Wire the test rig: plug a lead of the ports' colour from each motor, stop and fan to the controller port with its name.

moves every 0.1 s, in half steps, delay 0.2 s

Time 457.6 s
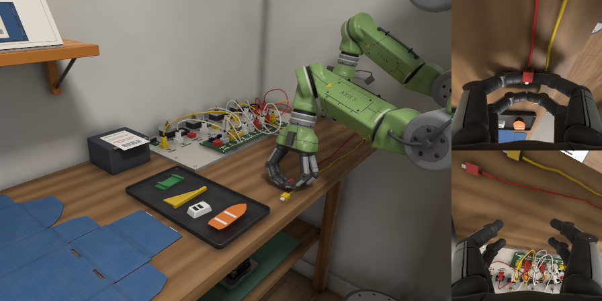C524 R583582513483598499464493407077t519454647i518547647m482547647r482453647e644550464 L535604429481595476578500438014t518516630i518486630m482494633r482506633e587551378

Li500511494m500514491r500486491
Li500511494
Lt500493496
hold
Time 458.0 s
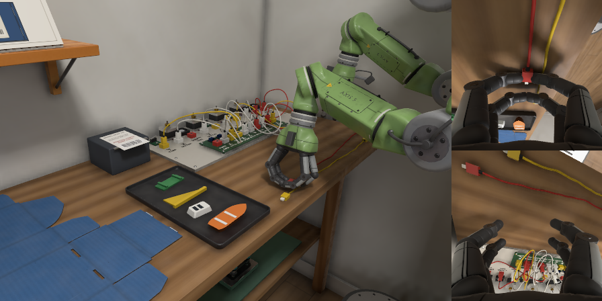C524 R583582513483598499464493407077t519454647i518547647m482547647r482453647e644550464 L535604429481595476578500438010t518513630i518487630m482495632r482506631e587551378

hold
Rt499515499i500486500m500482500r500518500
Rm500483501r500516501
Rm500484500r500516501
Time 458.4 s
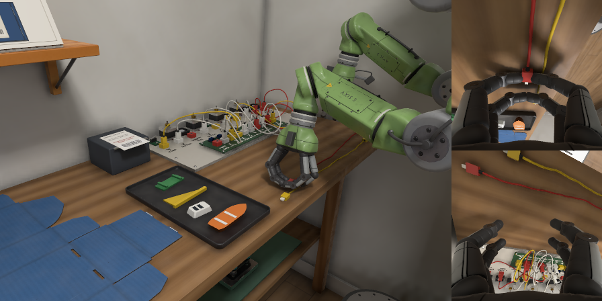C524 R583582513483598499464493407070t519457647i518544647m482543647r482457647e644550464 L535604429481595476578500438010t518513629i518487630m482495632r482506631e587551378

Rt500504500m500486500r500514500
Rr500514499
hold
hold
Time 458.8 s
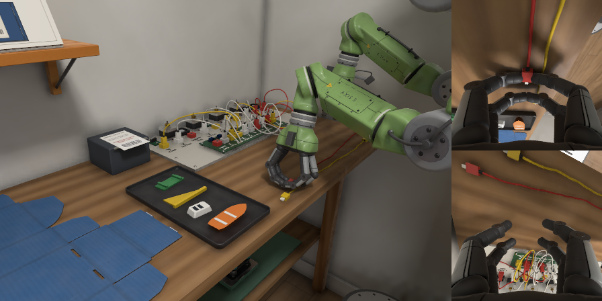C524 R583582513483598499464493407048t518469646i518533647m482524647r482477647e644550464 L535604429481595476578500438010t518513629i518487630m482495632r482506631e587551378

hold
hold
R491490495498498502500 L500490500
R481480489493498505500 L500474500
R470470483489500508500 L501444506508502499500t500495498i500508496m500511494r500489494
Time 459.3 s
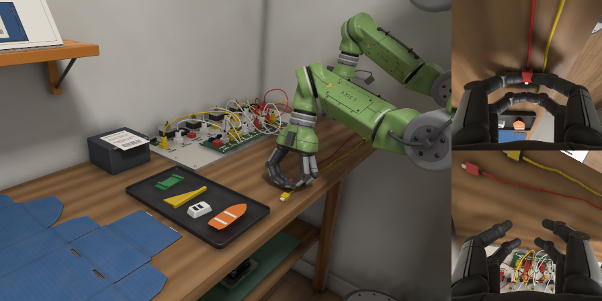C524 R582582513482598499464492407048t518469646i518533647m482521647r482482647e644550464 L535604429481595476578500438010t518513629i518487630m482495632r482506631e587551378

R463464478486500512500 L502420512517502496500t500497499i500505498m500508496r500492496
R457458475484498514500 L501404520525504494500e504478501
R455458475484498514500e481482515 L501402531532504491500t500496498i500507497m500509495r500491495e501492508
R455458475484500514500e481490517 L502420551542506488500t500495498i500508496m500510494r500490494e498502516
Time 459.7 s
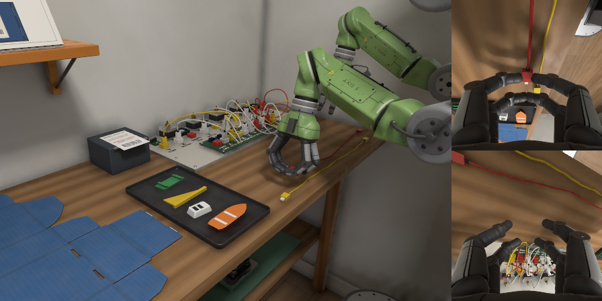C524 R575576509476597490465482408048t518469646i518533647m482521647r482482647e641545467 L535591431482597484578504437011t518513630i518487630m482494632r482506632e587546378

R455460475483500516500e479494517 L504444569548508487500t500494497i500509496m500511493r500489493e496508516
R457458477483500516500 L505468584552510488500t500493497i500510495m500512492r500488492
R457460477484500514500e479492517 L508488592553508486500t500493496i500511494m500513491r500487491e497514508
R459466476484498512500 L507502598555508486500i500512494m500514491r500486491
